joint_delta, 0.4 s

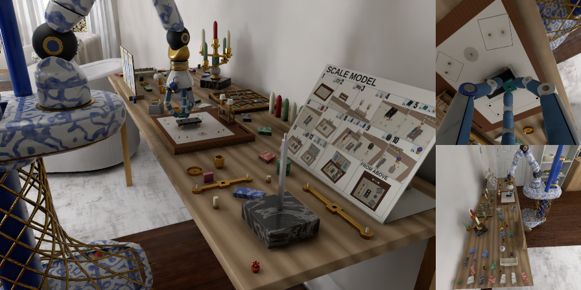R joints 7 30 14 127 -17 25 -98, 417 35 842, 0 0 -100, -49 87 0, 23, tips 0 -20 147, 18 9 146, -16 9 146. Torso joints 538. Base. Camera 78 -1082 1231, 36 84 -40, 92 -39 0

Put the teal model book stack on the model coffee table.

R499504499499497497498485t500503499i497499499m503498498 B500500500
